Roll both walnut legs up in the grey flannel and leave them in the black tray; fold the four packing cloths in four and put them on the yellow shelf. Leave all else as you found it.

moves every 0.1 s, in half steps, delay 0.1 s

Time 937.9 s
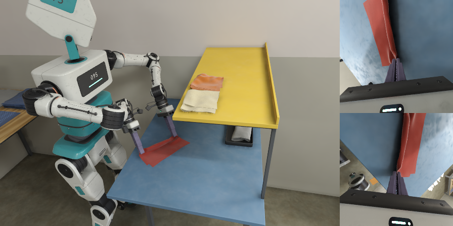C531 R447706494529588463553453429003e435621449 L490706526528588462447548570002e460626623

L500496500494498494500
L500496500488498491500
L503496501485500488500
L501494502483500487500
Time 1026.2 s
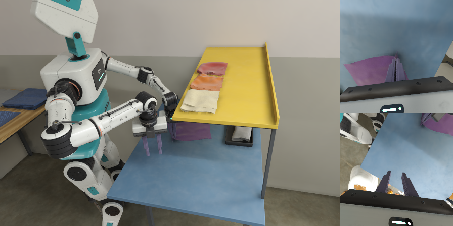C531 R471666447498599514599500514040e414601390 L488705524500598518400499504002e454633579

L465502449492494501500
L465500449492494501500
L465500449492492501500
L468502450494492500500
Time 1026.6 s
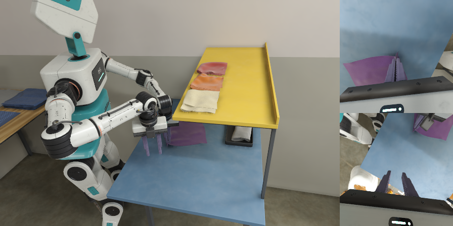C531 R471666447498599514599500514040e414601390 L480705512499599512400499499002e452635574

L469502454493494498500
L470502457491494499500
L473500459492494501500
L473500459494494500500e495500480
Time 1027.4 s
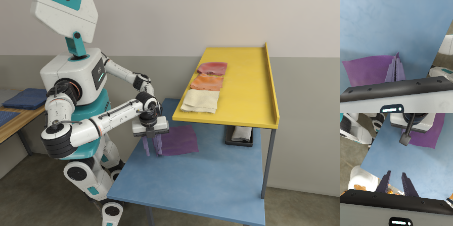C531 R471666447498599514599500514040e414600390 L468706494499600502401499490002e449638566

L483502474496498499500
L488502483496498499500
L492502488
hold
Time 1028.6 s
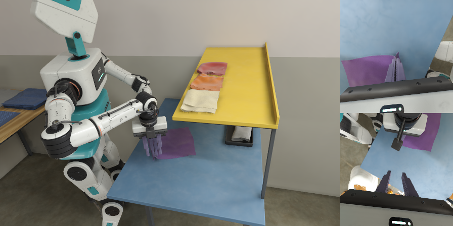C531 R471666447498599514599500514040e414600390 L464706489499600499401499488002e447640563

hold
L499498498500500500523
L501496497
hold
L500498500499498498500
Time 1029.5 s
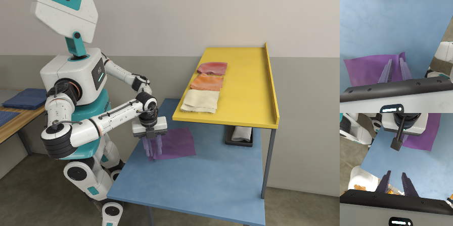C531 R471667447498599514599500513040e414600390 L465704489500600500401500487025e448639562

R501502502 L501474504497500499500
R501504504 L502472506497500499514
R502504506 L500474506
R504506505 L501476508498500501500
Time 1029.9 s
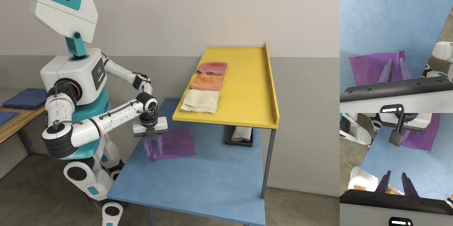C531 R471667447498599514599500513040e414601390 L465699490501600499401501487025e449637564

R506510511 L504478518
R509514520497500499500 L507482527498500501500
R514520533 L511484538
R517524543 L515482550497502499500
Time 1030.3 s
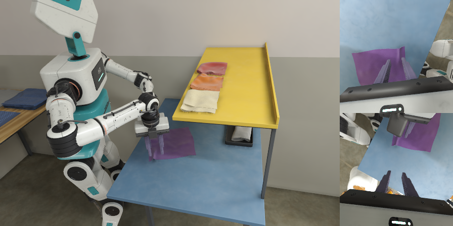C531 R473670450498599513599500513040e417601391 L466694494501600497401500487039e450637568

R520528546498502501500 L517484560496502499500
R522530552 L518486564
R521532554497502499500 L519488566498500501500
R520530550 L518490564498500501500
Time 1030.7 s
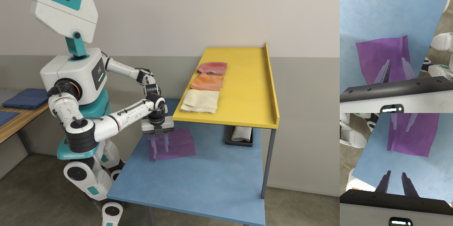C531 R477676461498599511599501512040e427602397 L470691507501600494401501488039e452637581

R518526547 L514496559
R517524543499500498500 L515498554498502501500
R514522540e534502530 L515500550e498490547
R513520536497500499500 L514500546e497490541
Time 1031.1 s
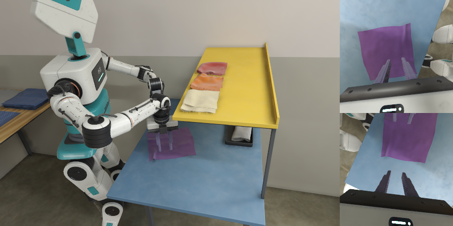C531 R481682471499599510599500512040e436605404 L473690520501600493401500488039e451637594

R512518534 L513500544
R512518534 L513500544
R512518534 L513502542
R511516532497500499500 L513502542
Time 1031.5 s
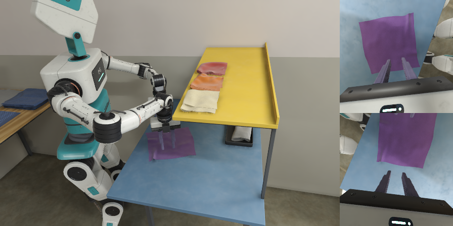C531 R483686479499600509599500512040e443606410 L476689530501600493401500489039e450635603

R511516530 L512504540
R509516531 L511504538
R507514527 L511504537
R508510523498500501500 L511504530
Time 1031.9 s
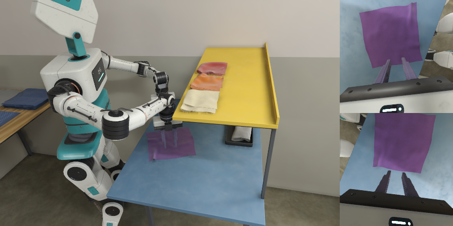C531 R485689485499600508599500512040e448608416 L479690537501600493401500489039e447635610

R506508517 L508504523
R504506511 L505502515
R502502506 L503500508
L501500502
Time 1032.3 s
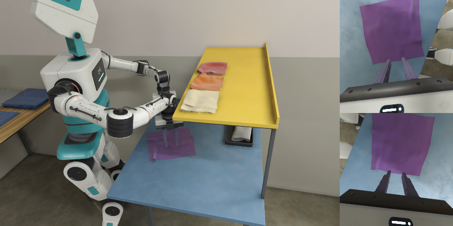C531 R487691489499600507599501512040e451609420 L480691543501600493401500489039e446635614

hold
hold
R500508500 L502508499
R502516499 L503516501
R502524499 L503524503
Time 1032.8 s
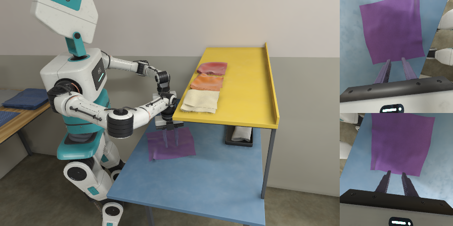C531 R487692489499600507599500512040e451609420 L481692543501600493401500489039e446635614

R502526499 L505528502
R502528499499500498500 L505530502
R504530499e501506504 L503530501500498500500
R502528499 L503528501
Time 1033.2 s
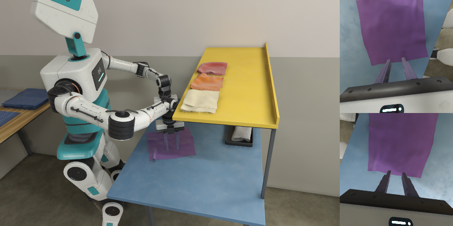C531 R487698489499600507599500512040e451612421 L482698544501600493401500488039e444637614

R503524501 L503526501
R500522500 L500522500
R500520500502500499500 L500520500
R500518500 L500516500
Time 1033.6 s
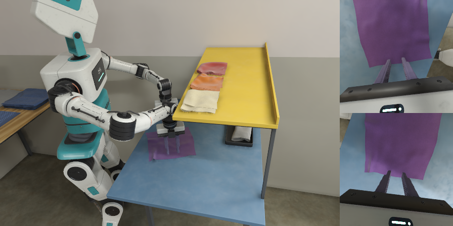C531 R488703489499600506599500512040e451614422 L482703544501600493401500488039e443639613

R500514500 L500514500
R500508500 L500510500
R500506500 L500506500
hold
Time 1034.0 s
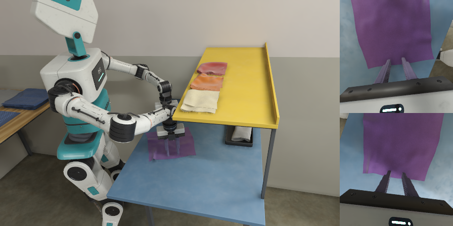C531 R487706489500600507599500512040e451615422 L482706544501600493401500488039e443640613

hold
hold
R500504500 L500504500
R501512502 L500514500
R501518502 L500520500
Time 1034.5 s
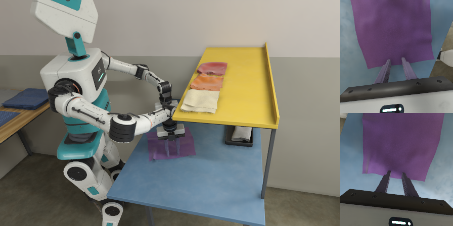C531 R488707489500600507599500512040e451616423 L482707544501600493401500488039e443640613

R500518500 L500520500
R500516500 L500518500
hold
L500514500501500502500
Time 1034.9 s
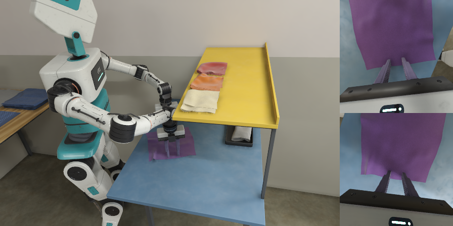C531 R488709489500600507599499512040e451617423 L482709544501600493401500488040e442641613

R499514498
R499512498 L500512500
hold
R499510498500500500496 L500510500500500500497
hold
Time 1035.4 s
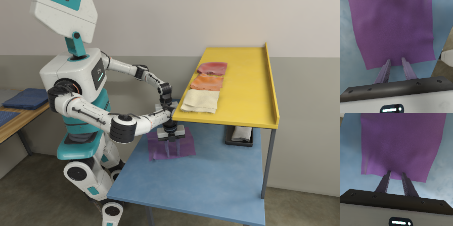C531 R488709489500600507599500512040e451617424 L482709544501600494401500488040e443641612

hold
hold
L500510500498500501497
hold
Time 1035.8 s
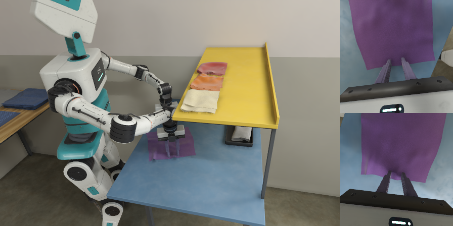C531 R488709489500600507599500512036e451617424 L482709544501600494401500488034e443641612

R501512497500500500495 L500510500500500500497
L500510500500500500500
R501510497 L499512503
hold
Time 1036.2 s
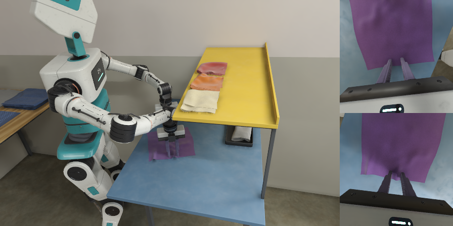C531 R488709489499600507599500512032e451617424 L482709543501600494401500488031e443641612

R501510497502502499495 L499512503500500500495
hold
R499512498500500500500 L501512502
hold
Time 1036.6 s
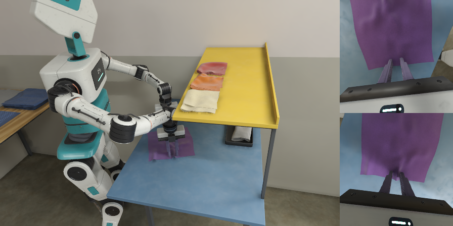C531 R488709489500600507599499511027e451617423 L482709543501600493401501488027e442641612

R499510498500500500495 L501512502501500502494
hold
hold
hold
R501510497500500500495 L501510502498500501495
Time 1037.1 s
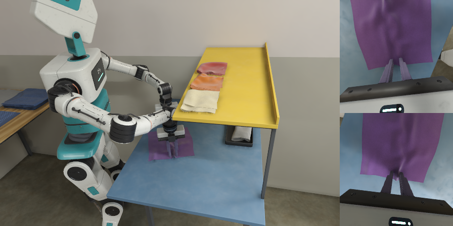C531 R488709489500600507599499511022e451617423 L482709543501600494401500488021e443641612

hold
hold
hold
R501510497500500500495 L499512503500500500495
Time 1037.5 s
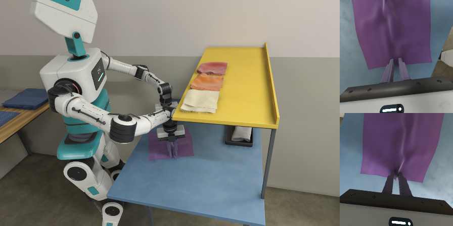C531 R488709489500600507599499512017e451617423 L482709543501600493401500488017e443641612

hold
L499510503
hold
R499512498500500500494 L501512502501500502494
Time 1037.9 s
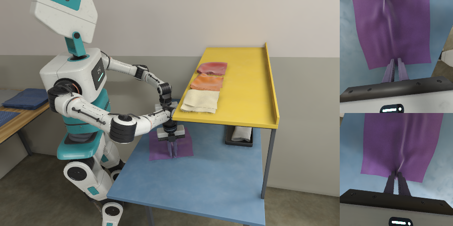C531 R488709489500600507599499512013e451617423 L482709543501600493401500488012e442641612

R501510497500500500494 L499512503501500502494
R499510498 L499510503
L499510503500498500495
hold
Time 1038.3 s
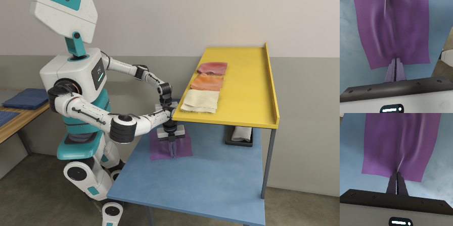C531 R488709489500600507599499512004e451617423 L482709543501600493401500489004e443641612

R499512498 L499512503
hold
R499510498
hold
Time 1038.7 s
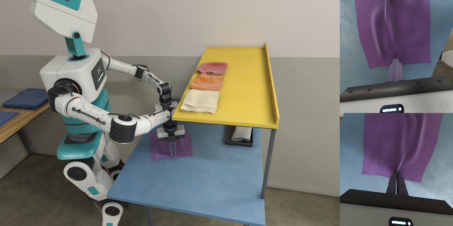C531 R488709489500600507599499512004e451617423 L482709543502600493401501488000e442641612

hold
hold
R499512498 L499510503
hold
R499510498
hold
hold
L499512503
hold
R499512498
hold
L499510503
R499510498
hold
L499512503
hold
R499512498
L499510503
hold
R499510498
L499512503
hold
hold
L499510503
R499512498
hold
L499512503
R499510498
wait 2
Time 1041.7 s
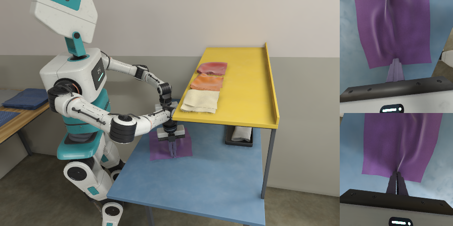C531 R488709489500600507599499512004e451617423 L482709543502600493401501488000e442641612

L499510503
R499512498
hold
R499510498
L499512503
hold
hold
R499512498
L499510503
hold
R499510498
L499512503
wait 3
L500504500
L498506501
L499502503
L499498503501500502540
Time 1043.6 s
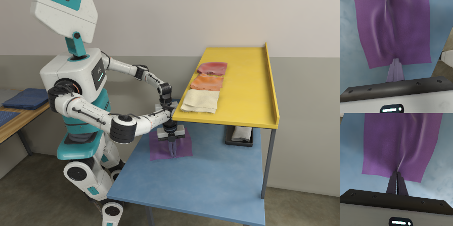C531 R488709489500600507599499512004e451617423 L482709543501600493401501488000e443641612

L500492500501500502540
L502486499500500500540
L500482500500500500540
L501480502500500500540
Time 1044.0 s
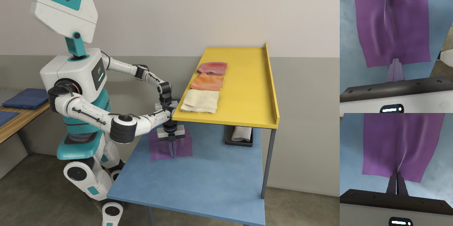C531 R488709489500600507599499512004e451617423 L482707544501600494401500488000e443641612

L502482499500500500521
L502486499
L499490498
L500494500
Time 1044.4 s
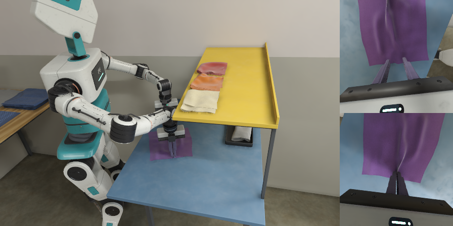C531 R488709489500600507599499512004e451617423 L482703544501600494401500488046e443639613

hold
L502500499
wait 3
L502504499
L504506499
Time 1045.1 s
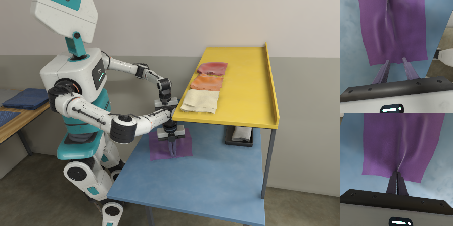C531 R488709489500600507599499512004e451617423 L482702544501600494401500488046e444639613

L503510497
L505514496498502501500
L506514498
L506512498
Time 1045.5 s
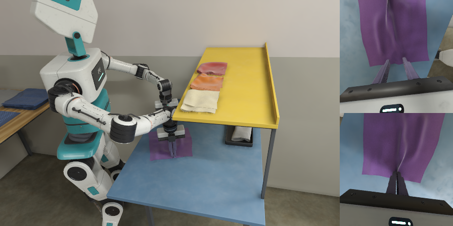C531 R488709489500600507599499512004e451617423 L482704543501600493401500488046e444640612

L503510497
L503508497
hold
hold
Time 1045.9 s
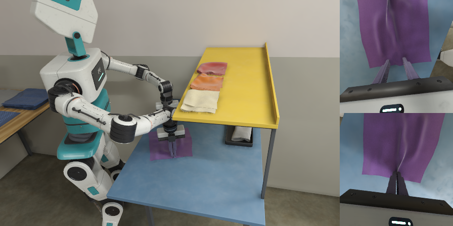C531 R488709489500600507599499512004e451617423 L483706543501600493401500489046e444640611

L500502500
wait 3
L502506499
L502514499
L500520500
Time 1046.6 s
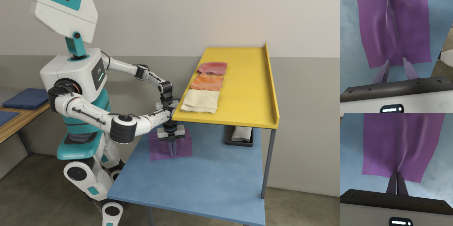C531 R488709489500600507599499512004e451617423 L483706543501600493401500489046e443641611

L500518500
L502514499
hold
hold
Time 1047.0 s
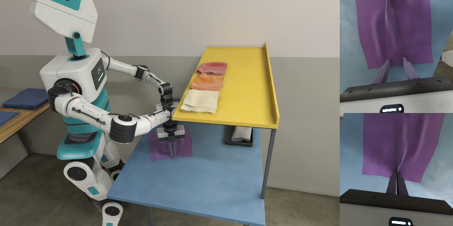C531 R488709489500600507599499512004e451617423 L483709543501600493401500489046e443641611

L500512500
L500510500
hold
L500510500500500500496
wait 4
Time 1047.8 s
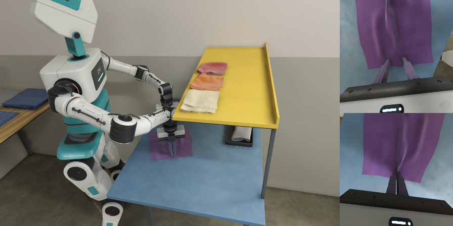C531 R488709489500600507599499512004e451617423 L483709543501600493401500489042e443641611

L500508500
hold
hold
L500510500
hold
hold
hold
hold
hold
hold
hold
hold
L500508500
hold
L500510500
hold
hold
hold
hold
hold
hold
hold
hold
hold
hold
hold
L500508500
hold
L500510500
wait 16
L500508500498500501494
hold
L500510500
hold
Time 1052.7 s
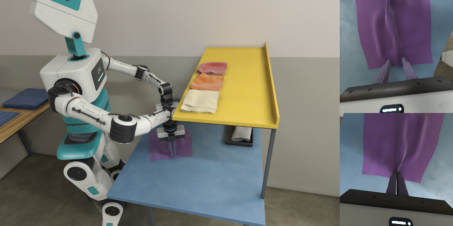C531 R488709489500600507599499512004e451617423 L483709542501600493401500489037e443642611

L500510500500500500495
hold
hold
hold
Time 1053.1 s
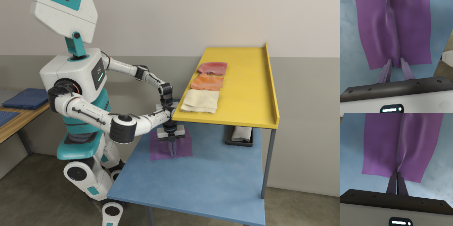C531 R488709489500600507599499512004e451617423 L483709542501600493401500489032e443642611

L501510502501500502495
hold
hold
hold
L501508502500500500495
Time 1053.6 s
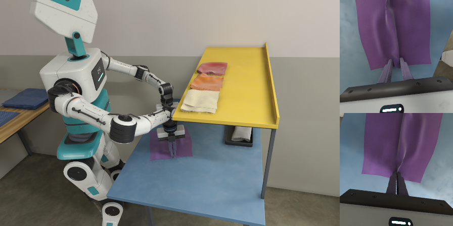C531 R488709489500600507599499512004e451617423 L483709542501600493401500489027e443641611

hold
L498510501
hold
L498510501500500500495
hold
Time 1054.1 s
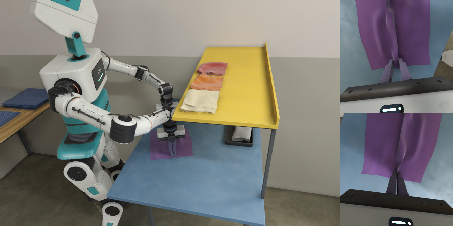C531 R488709489500600507599499512004e451617423 L483709542501600493401500489022e443642611

hold
hold
L501510502499500503495
hold
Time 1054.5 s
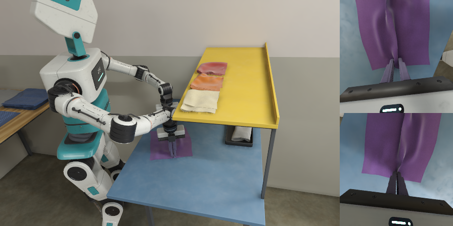C531 R488709489500600507599499512004e451617423 L483709542501600493401500489013e443642611

hold
hold
L501508502500500500493
L501508502500500500493
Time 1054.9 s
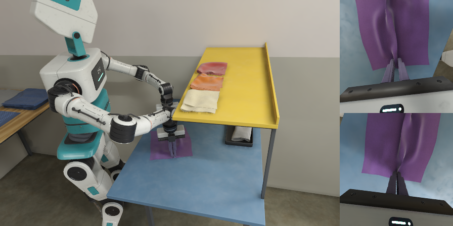C531 R488709489500600507599499512004e451617423 L483709542501600492401500489013e443642611

hold
L498510501
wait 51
R499508498 L501508502
R499506498 L501506502
R499502498 L498502501
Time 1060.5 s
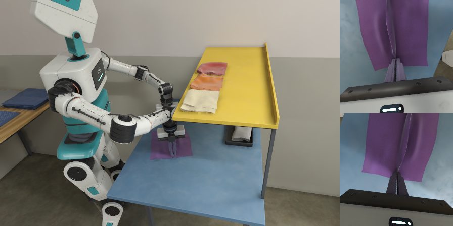C531 R488709489500600507599499512004e451617423 L483709542501600492401500489004e443642611

R499498498 L498498501
R499492498500502500495 L501492502
R500484500 L501484502502500499500
R500478500500502500500 L501478502502500499495
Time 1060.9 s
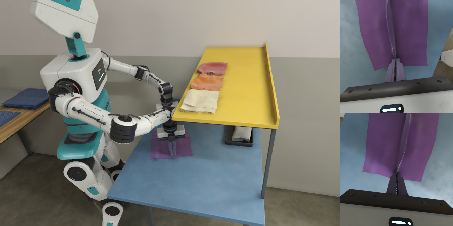C531 R488708489500600507599499512003e451617423 L483708542501600492401500489004e443641611

R499474498 L500474500502502499500
R499472498497502499500 L500470500502502499500
R499468498497504499500 L500468500502502499500
R501466497497504499500 L499466503502502499500
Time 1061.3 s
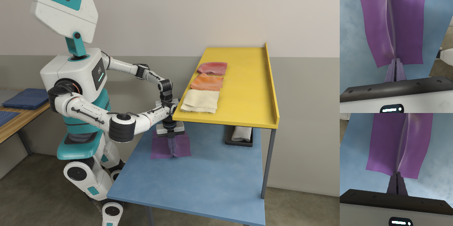C531 R487702489500600507600499510003e451614422 L483702543501600494401501490003e444639611

R499464498499504496500 L499464503503504497500
R499462498498502494500 L501462502502504495500
R499458498499502492500 L501458502504502492500
R497454499499502492500 L499454503503502490500
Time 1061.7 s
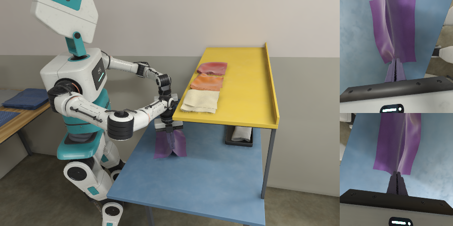C531 R487695489503600506600497507003e450611420 L483695543503600495400503492003e446636612

R496452499499504490500e493472486 L499452503503502490500
R494452500499504490500e493472487 L501452502503502490500
R494456500499502490500e495476491 L501456502503502490500
R496462499499502490500e495480491 L501462502500502489500
